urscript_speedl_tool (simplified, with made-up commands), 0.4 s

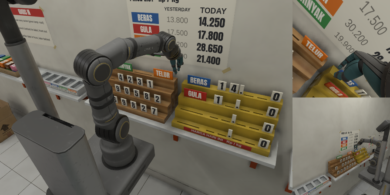R 100 469 866, 4 100 5, 55 -7 83, 6, tips 13 26 105, 13 52 105, 5 37 62. Base. Camera 1585, -5 57 82, 100 9 0

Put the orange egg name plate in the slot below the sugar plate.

speedl(in_tool([0.190, 0.045, 0.006, 0.01, 0.00, 0.01]), a=5)
rq_move(235)
set_thumb([0.000, 0.000, 0.000])
set_index([0.000, 0.000, 0.000])
set_middle([0.000, 0.000, 0.000])
set_base([0.000, 0.000, 0.000])
